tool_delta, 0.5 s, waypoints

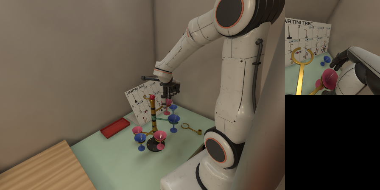R 105 499 813, 1 100 2, 34 -2 94, 80, tips 22 16 176, 34 117 178, 9 117 178, -14 57 94, -30 56 84. Base. Camera 790, -4 48 88, 100 9 0

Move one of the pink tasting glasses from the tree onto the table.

R500499499501500499482t500509500i500489500m500492500r500500500l500500500 B500500500
